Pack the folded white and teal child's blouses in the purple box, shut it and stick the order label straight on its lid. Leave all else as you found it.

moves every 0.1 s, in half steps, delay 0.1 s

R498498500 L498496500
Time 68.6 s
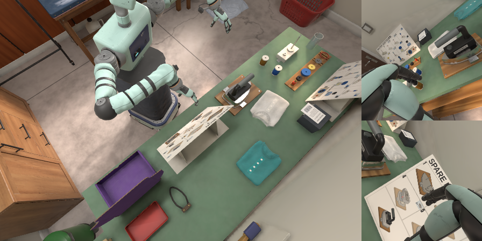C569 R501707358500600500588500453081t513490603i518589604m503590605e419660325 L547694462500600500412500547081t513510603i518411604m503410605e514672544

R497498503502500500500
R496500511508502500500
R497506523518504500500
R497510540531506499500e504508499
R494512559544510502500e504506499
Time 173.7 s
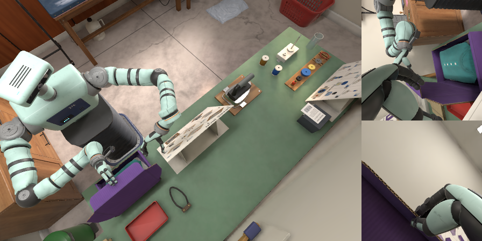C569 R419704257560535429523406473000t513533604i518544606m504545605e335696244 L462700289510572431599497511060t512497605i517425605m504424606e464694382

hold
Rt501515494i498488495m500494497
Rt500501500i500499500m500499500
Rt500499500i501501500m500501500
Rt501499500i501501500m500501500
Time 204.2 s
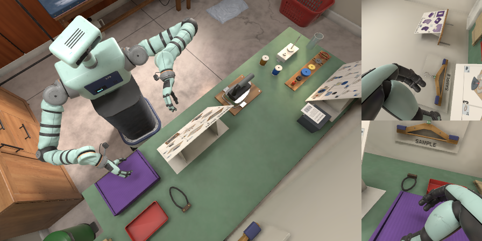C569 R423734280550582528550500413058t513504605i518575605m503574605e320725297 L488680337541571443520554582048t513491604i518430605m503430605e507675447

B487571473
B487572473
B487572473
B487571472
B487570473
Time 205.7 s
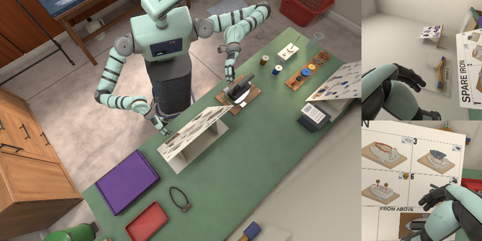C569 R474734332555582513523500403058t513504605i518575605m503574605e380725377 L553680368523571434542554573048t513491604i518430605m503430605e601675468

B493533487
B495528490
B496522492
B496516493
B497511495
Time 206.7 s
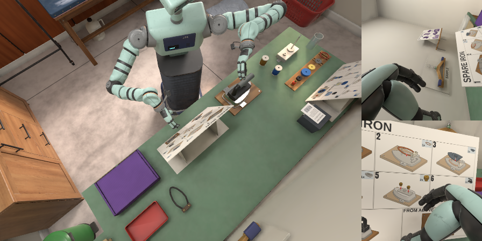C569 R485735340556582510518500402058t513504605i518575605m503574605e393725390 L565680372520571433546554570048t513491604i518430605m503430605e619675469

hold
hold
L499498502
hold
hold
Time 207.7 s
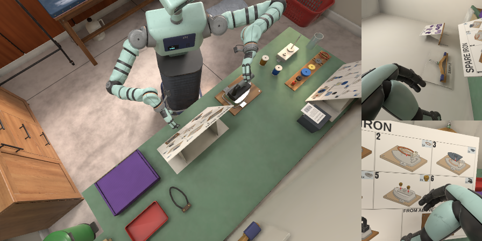C569 R485734340556582510518500402058t513504605i518575605m503574605e393725390 L573682369523569432542556571048t513491604i518430605m503430605e618672473

L590528472490480500500
L591532476488480501500
L590538483486480503500
L589544493487480505500
L586548500485478506500
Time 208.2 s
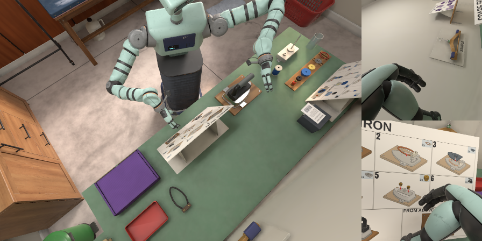C569 R485734340556582510518500402058t513504605i518575605m503574605e393725390 L598691361534563430529564572048t513491604i518430605m503430605e616668477

L582552507483478506500
L579556512481480509500
L579558514482480510500
L579558514482480510500
L578556518484478510500
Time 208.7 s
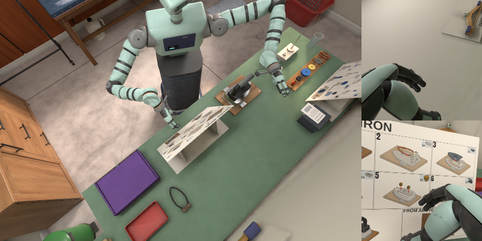C569 R485734340556582510518500402058t513504605i518575605m503574605e393725390 L622707362543555429510576565048t513491604i518430605m503430605e618672477

L579554520484478512500
L580552524484478512500
L580550526485478514500
L581548530487478513500
L582546532487476515500
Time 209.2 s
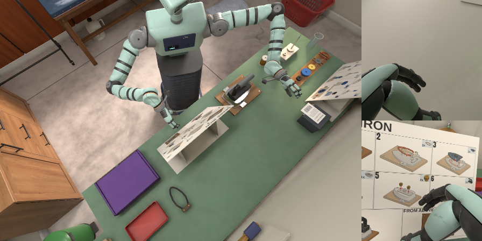C569 R485734340556582510518500402058t513504605i518575605m503574605e393725390 L645722367551550430489584553048t513491604i518430605m503430605e621683475

L579542530487478515500
L572538526489480513500e506542490
L555528522490484511500
L534516514494488508500
L516506508
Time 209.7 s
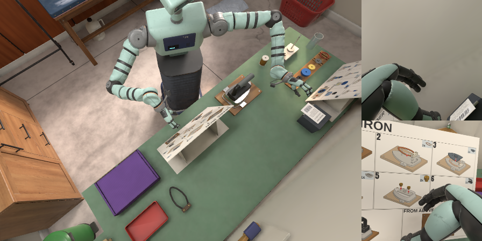C569 R485734340556582510518500402058t513504605i518575605m503574605e393724391 L665734375556550434470587539048t513491604i518430605m503430605e622693474

hold
L499494502500498500500
hold
hold
hold
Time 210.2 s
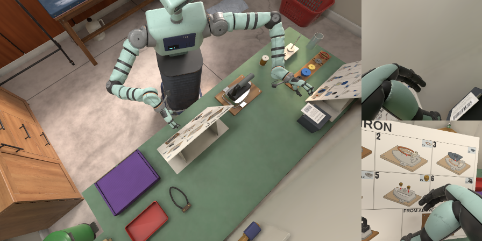C569 R485734340556582510518500402058t513504605i518575605m503574605e393724391 L668736376558550435467587538048t513491604i518430605m503430605e622694474

hold
L496494501
L494494499
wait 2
L499496502
hold
Rt500502500i500496500m500495500 L498504499t500495501i500505500m500505501
L498520492
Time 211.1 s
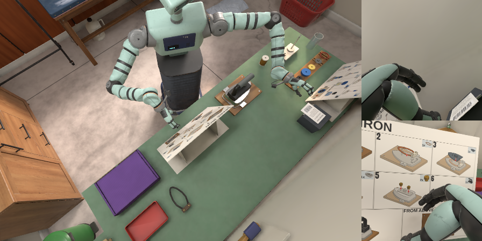C569 R485734340556582510518500402058t513504605i518575605m503574605e393724391 L667736376558550435467587538048t513491604i518430605m503430605e622694474

Ri500496500m500495500 L498538484498500500500t500495500i500505500m500505500
Rt500502500i500495500m500495500 L500554475t500496500i500505500m500506500
Rm500495500 L506552472t500496500i500505500m500506500
Rt500502500i500495500m500495500 L515534468t500496500i500506500m500505500
Rt500502500i500495500m500495500 L520514471t500495500i500506500m500506500
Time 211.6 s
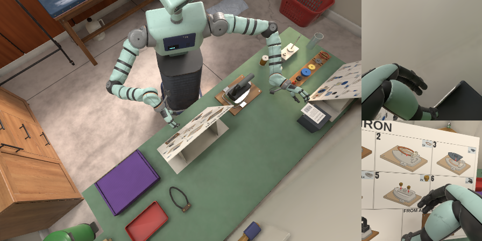C569 R485734340556582510518500402048t513507605i518568605m503567606e393724391 L668747370557550435467587537033t513484605i518438606m504439606e621708469

Rt500502500i500495500m500494500 L521502475t500495500i500506500m500506500
Rt500503500i500495500m500494500 L514498482t500495500i500506500m500506500
Ri500494500m500494500 Lt500495500i500506500m500506500
Rt500504500i500494500m500494500 Lt500495500i500506500m500506500
Rt500505500i500494500m500494500 L499494502t500495500i500506500m500506500
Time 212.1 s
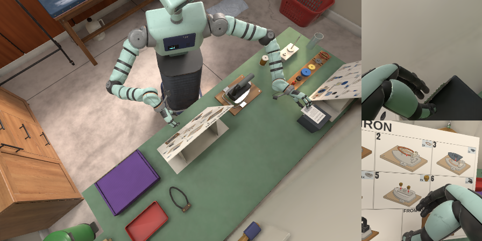C569 R485734340556582510518500402037t513510605i518561606m503558606e393724391 L673750364557550435467587537017t513477605i518447606m504447606e620714463

Rt500505500i500494500m500494500 Lt500495500i500506500m500506500
Rt500506500i500494500m500494500 Lt499494500i500507500m500506500
Rt500507500i500494500m500494500 Lt499494499i500506499m500505499
Rt500507500i500494500m500494500 Lt500494499m500502499
Rt500507500i500494500m500494500 Lt500496499
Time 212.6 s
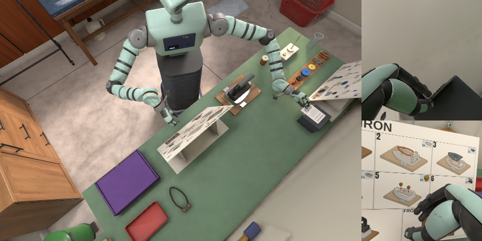C569 R485734340556582510518500402020t513517605i518551606m503549606e393724391 L673750364558550435467587537002t513470605i518456606m504456606e620714463

Rt500507499i500493499m500495499 Lt501489496i499508497m500505498
Rt500507499i500494499 Lt502480492i498514494m500508496
Rt500507500 Lt503474487i497519491m501511494
Rm500499500
Rt500505500 Lt503476488
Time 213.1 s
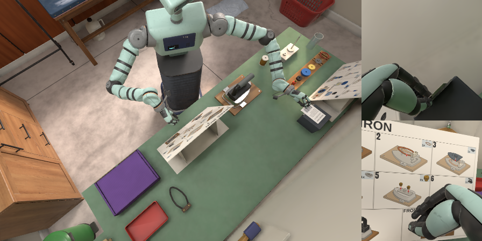C569 R485734340556582510518500402002t513528604i518543605m503542605e393724391 L673749364558549435467587537000t513467604i518457605m504456606e620714463

Rt500506499 L499492502
Rt500506499 L499478502m498511494
Rt500503499m500499500 L497458503e507468504
Rt501510496i499493497m500496498 L495436505e510454508
Rt501512496i499491497 L494420508e509446512
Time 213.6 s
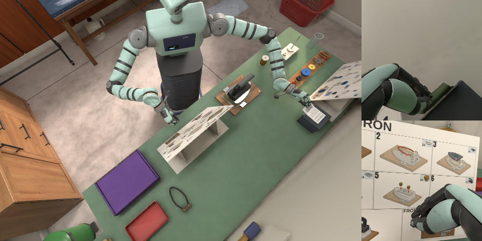C569 R485735340556582510518500402000t513534604i518543605m503542605e393725390 L673745363558549435467587537000t513466604i518459605m507458605e620710464

Rt500503499i499497499m500499499 L495414505
Ri499498499 L497424503
L496442501t505477489i498516492m497510494
L498462500
L499480502
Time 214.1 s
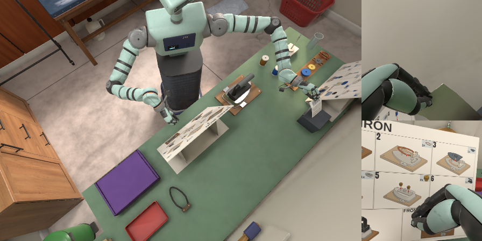C569 R485734340556582510518500402000t512534604i518542605m503540604e393725390 L673726364558550435467587537000t512466604i518459605m507458605e622696468

hold
L497496503
hold
hold
hold
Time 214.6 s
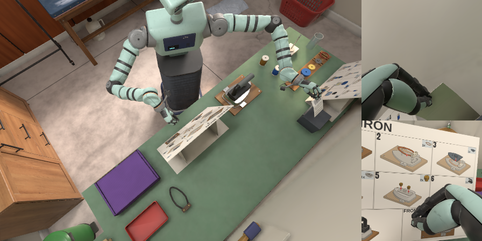C569 R485734340556582510518500402000t512534604i518542605m503540604e393725390 L673724364558550435467587537000t512465603i517459605m506458605e622695468

R496498501t501502499
hold
hold
hold
R496496501t501503499 L482488500500502500500
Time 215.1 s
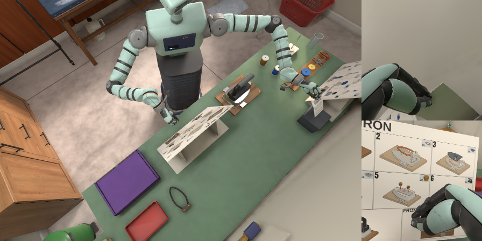C569 R485735340556582510518500402000t513534604i517542605m503540604e393725391 L673724364558550435467587537000t512465603i517459605m506458605e622695468

R494496501 L460478497500506500500
R492496502 L439466496500508500500
R490498502 L424458493500510500500
R490498502 L413454490500510500500
R492498500 L409452491500512500500
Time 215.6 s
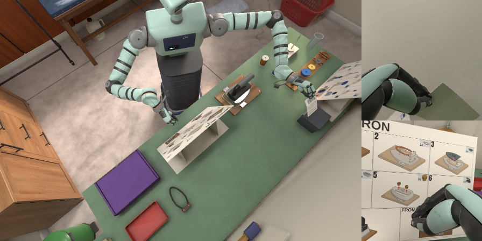C569 R483734340556582510518500402000t513534604i517542605m503540604e392724391 L658717362553550432469587539000t512465603i517459605m506458605e622690471

R490496500 L409450491500512500500
R488496501 L409450491500512498500t506478489i499517491m499511494
R487498499 L409452491500512500500
R487496499 L407452491500512500500m500509495
R487496499 L409452489498512500500m502504498e499494488
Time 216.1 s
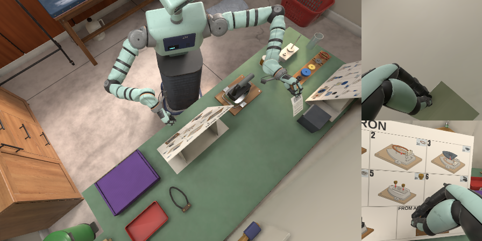C569 R481734339556582510518500402000t513534604i517542605m503540604e390724392 L633705359546550427473587542000t513465604i517458605m502459604e621683472

R485496499 L409452489498514500500
R485496499 L409452491500514500500m500508496
R485496499 L410452493500512500500
R484498500 L409452491500512500500
R485498499 L409454491500512500500t504478489m501506496
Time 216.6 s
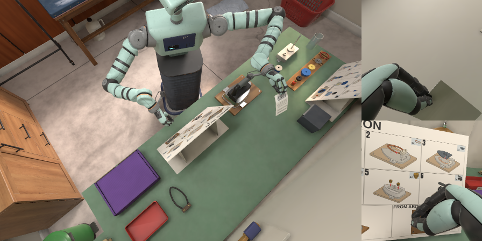C569 R477734339556582510518500402000t513534604i517542605m503540604e388723393 L608693356538550422478587545000t513465603i517458605m503458605e621683468

R487496499 L409452491500512500500
R485496499 L411452490500512500500e495520444
R488496501 L411454490498512500500
R490496500 L409454491498512500500
R490498500 L409452491500512500500
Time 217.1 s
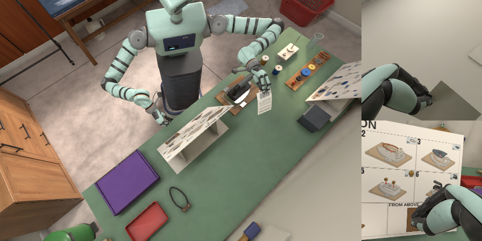C569 R474734338556582510518500402000t513534604i517542605m503540604e385723395 L584681352529550418483587547000t513465603i517458605m503458605e620689454

R490498500 L409452491500512498500e473508422
R492496502500500498500 L411454490500512498500t503479490
R492496502 L412454492500512500500
R494498501t500503499 L414456494498512500500
R494496501 L422458492498512500500e458490436
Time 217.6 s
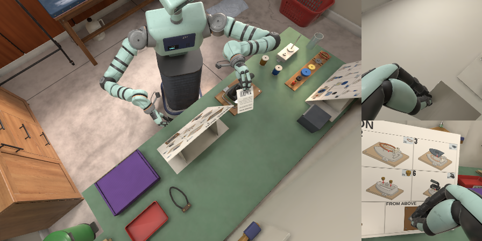C569 R472734338557582510518499402000t513534604i517542605m503540604e384722396 L559669349520550416488587549000t513465603i517458605m503458605e612691432

L441468494500508500500e467484455
R497496503 L461478499500506500500e474492469
R499496502 L482486502
hold
hold
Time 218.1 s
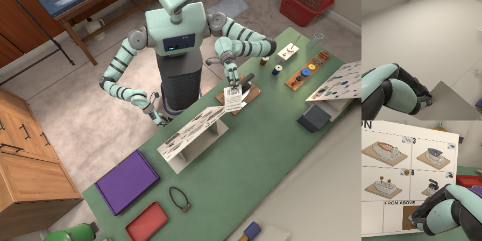C569 R471734338557582510518499402000t512534604i517542605m503540604e383722396 L547663347516550415491587549000t513465603i517458605m503458605e603689421

hold
L499498502
hold
hold
R503496503
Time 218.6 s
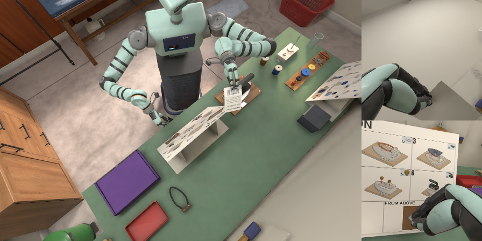C569 R471734338557582510518499402000t512534604i517542605m503540604e383722396 L547663347515550415491587549000t513465603i517458605m503458605e603689421

hold
hold
Lt502479490i498518490
hold
B500499501
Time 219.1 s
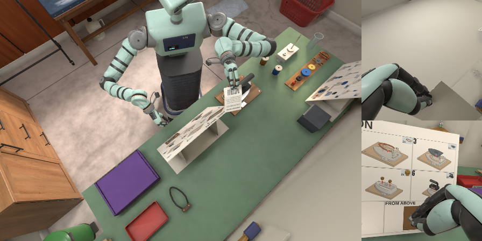C569 R471734338557582510518499402000t512534604i517542605m503540604e383722396 L547663347515550415491587549000t513465603i518458605m503458605e603689421

Li497517492 B501495502
B503489504
B504483507
B505477510
B506471512
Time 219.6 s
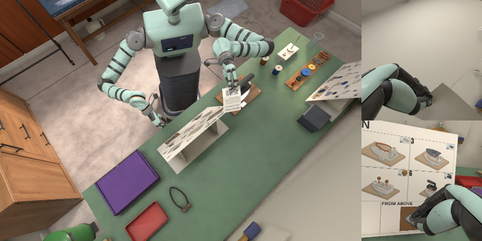C569 R469734335556582511519499402000t512534604i517542605m503540604e380722393 L544663346517550415490587549000t512465603i519459605m502457605e600689421

B507466514
B509461516
B510456518
B511451520
Lt504479490i497515492m502509495 B512447522
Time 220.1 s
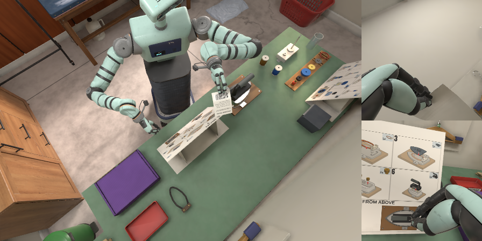C569 R458734326556582514525499403000t512534604i517542605m503540604e367722379 L533663341522550416487587548000t511465603i519459605m502457605e585689419

B513443523
B514440524
Lm499511494 B515437526
R498498500 B515435527
Lm498512493 B516433528
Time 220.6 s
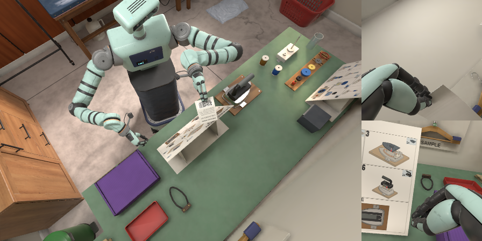C569 R442734310554582519534499406000t512534604i517542605m503540604e347722355 L515663332530550419483587547000t512465603i518459605m507457605e560689415

Lm497513492 B516431528
B516430529
Lt506479490m500511494 B517430529
B517430529
Li498515492m501509495 B517430529
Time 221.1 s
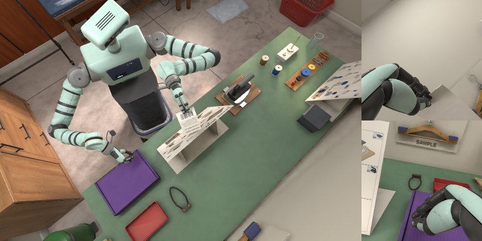C569 R425734290552582525544499410000t512534604i517542605m503540604e327722325 L495663320539550422478587545000t510465603i518459605m502457605e532689407

Li498516492m503506497 B516431528
B516432528
Li498517491m502507496 B516434528
Lm501510494 B515437526
B514440524
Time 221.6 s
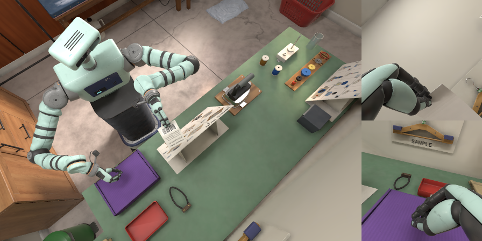C569 R411734268549582531554499416000t512534604i517542605m503540604e310722292 L478663305547550427473587542000t511465603i518459605m504457606e505689397

Lt506479490i498516492m500512493 B513443523
Li498515492m497514491 B512447522
Lm499513492 B511451521
Li498516491m501509495 B510455519
B509460516
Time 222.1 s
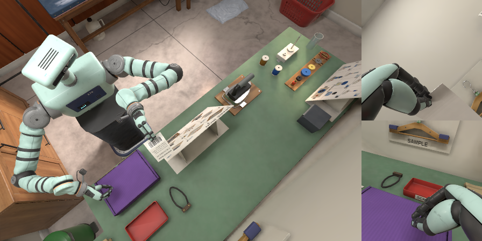C569 R402734250546582535561499421000t512534604i517542605m503540604e298722264 L465663293553550431470587540000t511465603i517459605m503458605e484689386

B508465514
Lt506479490i498516492m499512493 B507470512
B505476510
B504482508
B503488505
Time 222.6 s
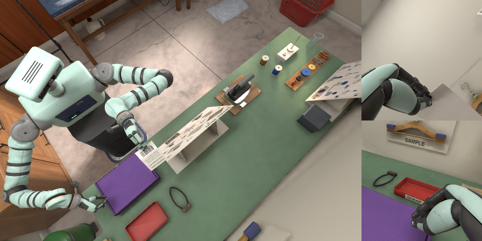C569 R398734239544582537565500424000t512534604i517542605m503540604e293722247 L458663285556550434468587538000t512466604i518459605m504458605e472689378

Lm500510494 B501493503
hold
Lm501509495
Lt507479490i498517491m502506496
Lm501508495
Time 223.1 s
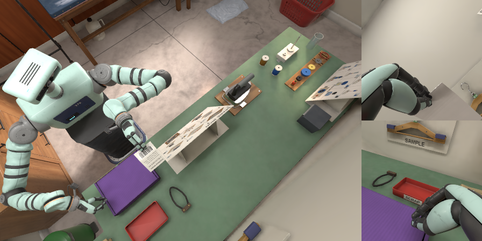C569 R397734238544582537565499424000t512534604i517542605m503540604e292722244 L458663285557550434468587538000t512465604i518459605m505458605e469689377

Lm499512492
Lm500510494
hold
Lm501509495
Lm501507496
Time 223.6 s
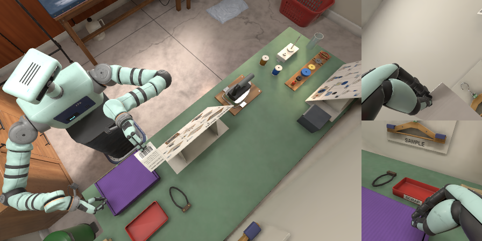C569 R397734238544582537565499424000t512534604i517542605m503540604e292722244 L458663284557550434468587538000t512466604i518459605m503458605e469689377

Lm500510495
L494504499i498516492m499512493
L482518494m500510494
L471536489m500508495
L458554481
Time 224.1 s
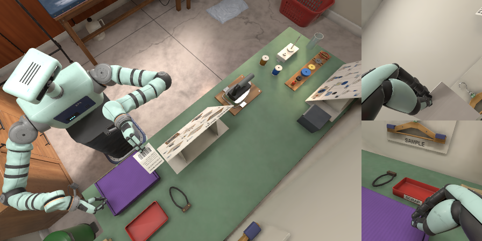C569 R397734238544582537565499424000t512534604i517542605m503540604e292722244 L455666283557550434468587538000t513466604i518458605m503458605e469690375

L449566477i498517491m501506497e487546454
L447572476m502503498e482550451
L444572474e478554450
L443574475500502500500t505479490m502506496e474558451
L444574474m501509495e471556456
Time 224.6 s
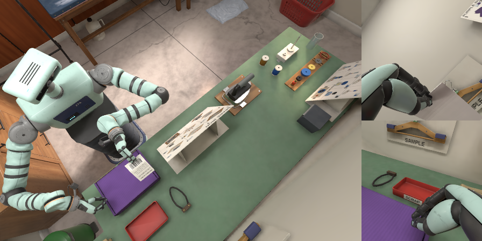C569 R397734238544582537565499424000t512534604i517542605m503540604e292722244 L442686276556550434468587538000t513465604i518459605m503457605e465703362

L444574474e467554458
L445574476e464552461
L445574476m502505497e461550466
L446574474e460546469
L444574474e458542471
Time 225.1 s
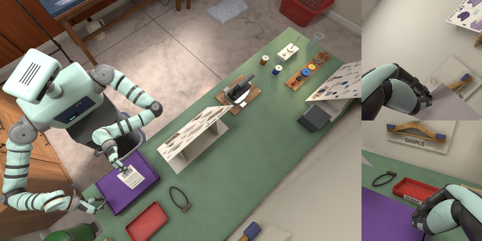C569 R397734238544582537565499424000t512534604i517542605m503540604e292722244 L427707268556550434468587538000t512465603i518459605m502457605e455719351

L447572478500502500500m502507496e459540473
L452568479e462536478
L464558486m502508495e470528485
L483544496e485518497
L497528503m501510494e497510503
